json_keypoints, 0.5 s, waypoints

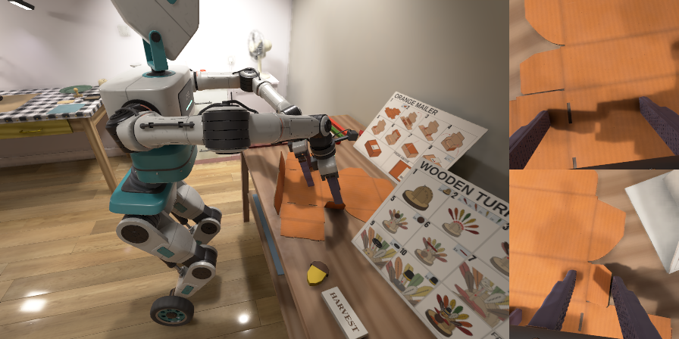R 631 -216 75, 39 -1 -92, -18 -98 -7, 51. L 594 -13 18, 36 -7 -93, -19 -98 0, 128. Base. Camera 344 -825 585, 3 83 -56, 100 -3 0
{"right": {"points": [584.9, -214.9, 186.0, 637.6, -180.8, 77.7, 624.7, -250.4, 72.8]}, "left": {"points": [550.7, -4.7, 129.5, 580.4, -85.7, 18.1, 608.6, 59.3, 18.0]}, "base": [0.0, 0.0, 0.000]}

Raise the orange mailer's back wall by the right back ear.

{"right": {"points": [579.1, -259.6, 153.9, 631.8, -220.3, 47.6, 619.6, -289.0, 39.4]}, "left": {"points": [550.6, -3.7, 110.7, 576.6, -84.3, -2.0, 606.3, 60.6, -1.6]}, "base": [0.0, 0.1, 0.000]}
